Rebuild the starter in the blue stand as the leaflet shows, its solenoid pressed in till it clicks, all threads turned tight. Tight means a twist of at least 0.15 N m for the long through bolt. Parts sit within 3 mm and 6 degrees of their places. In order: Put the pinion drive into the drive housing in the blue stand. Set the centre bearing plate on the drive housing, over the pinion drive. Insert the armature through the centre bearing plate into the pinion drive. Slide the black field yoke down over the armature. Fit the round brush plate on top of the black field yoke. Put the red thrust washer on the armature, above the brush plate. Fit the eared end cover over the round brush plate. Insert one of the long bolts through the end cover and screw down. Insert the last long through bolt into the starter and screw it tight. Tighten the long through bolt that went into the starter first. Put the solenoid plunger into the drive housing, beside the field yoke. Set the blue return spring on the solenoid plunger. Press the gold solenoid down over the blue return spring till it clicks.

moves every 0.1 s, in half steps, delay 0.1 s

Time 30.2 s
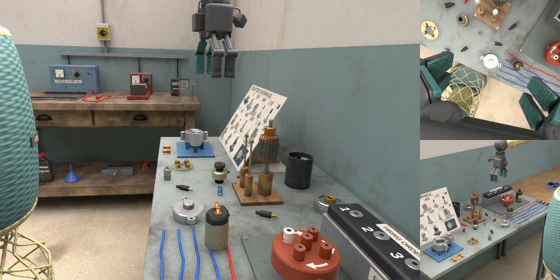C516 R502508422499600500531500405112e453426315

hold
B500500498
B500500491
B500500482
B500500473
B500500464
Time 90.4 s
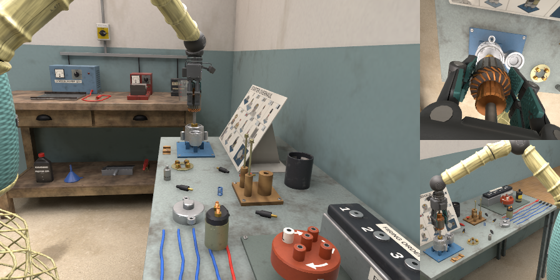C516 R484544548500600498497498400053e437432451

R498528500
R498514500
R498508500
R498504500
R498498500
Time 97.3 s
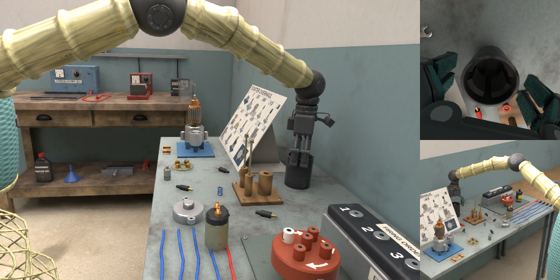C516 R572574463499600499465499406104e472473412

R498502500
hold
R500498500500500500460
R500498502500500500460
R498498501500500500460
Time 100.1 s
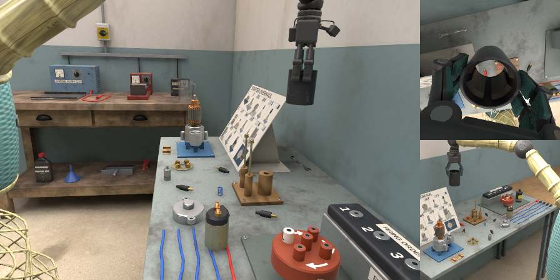C516 R566508467499600499466499406079e460448413

R412472548500492500500
R404486554500492500500
R401492556502492500500
R401496558502492500500e462458488
R405496557500492500500e464464495
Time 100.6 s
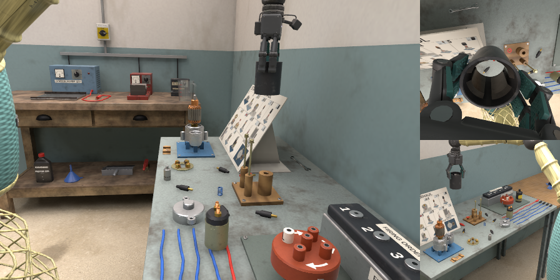C516 R542505481500600500473500404079e448433409

R408496561500492502500e467466506
R409498568500492502500e469468515
R412498573500490500500
R416498574500490500500
R421498577500492500500
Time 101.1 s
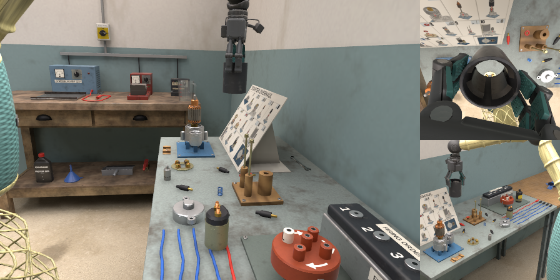C516 R519507499500600499481499402079e439424411

R426500582500492500500e482490541
R431500588500490500500
R436498589502490500500
R440498592502490500500
R443498595500492500500e492506564
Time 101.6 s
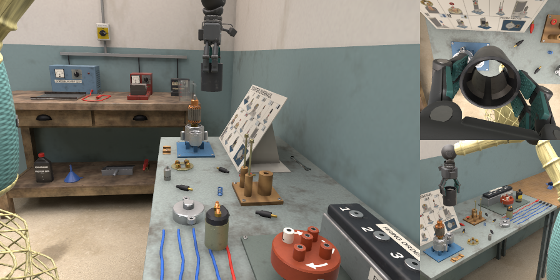C516 R500508522500600500489500401079e433421424

R445500595500492500500
R448502590500492500500
R457500572502492500500
R468498554502494500500
R480506532500496500500
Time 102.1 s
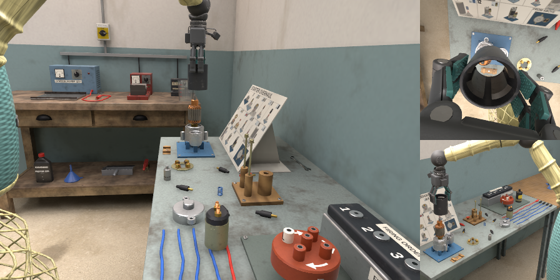C516 R487510545499600499497499400079e430423441

R490514514
R497508505
hold
hold
hold
